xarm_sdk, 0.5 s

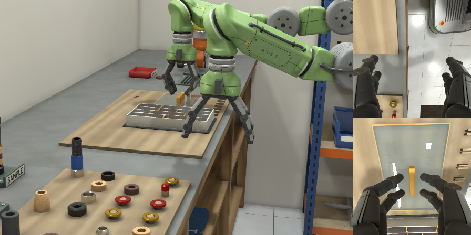R 586 -254 856, 0 1 -100, -99 11 0, 31, tips 19 -24 147, 18 24 146, -18 24 147, -18 -24 147. L 452 255 871, 0 0 -100, -99 10 0, 126, tips 18 74 147, 18 -74 147, -18 -74 146, -18 74 147. Base. Camera 428 1561 1262, 9 -96 -26, -99 -10 3
right.set_servo_cartesian([586.0, -254.0, 856.2, 179.8, 0.3, -96.3])
right.set_gripper_position(212)
right.move_thumb(18.8, -23.8, 146.9)
right.move_index(18.4, 23.7, 146.3)
right.move_middle(-18.4, 23.9, 146.8)
right.move_ring(-18.4, -24.1, 146.8)
left.set_servo_cartesian([451.8, 255.3, 870.5, 180.0, -0.1, -95.9])
left.set_gripper_position(850)
left.move_thumb(18.4, 73.8, 146.6)
left.move_index(18.4, -73.9, 146.6)
left.move_middle(-18.4, -74.0, 146.5)
left.move_ring(-18.4, 74.3, 146.7)
base.move(0.0, 0.0, 0.0)

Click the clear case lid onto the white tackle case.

right.set_servo_cartesian([586.0, -254.0, 833.5, 179.9, 0.3, -96.3])
right.move_thumb(18.8, -23.9, 146.8)
right.move_index(18.4, 23.8, 146.3)
right.move_middle(-18.4, 24.3, 146.8)
right.move_ring(-18.4, -24.2, 146.7)
left.move_thumb(18.4, 73.6, 146.3)
left.move_index(18.4, -73.7, 147.0)
left.move_middle(-18.4, -73.8, 147.0)
left.move_ring(-18.4, 73.7, 146.8)
base.move(0.1, 0.0, 0.0)
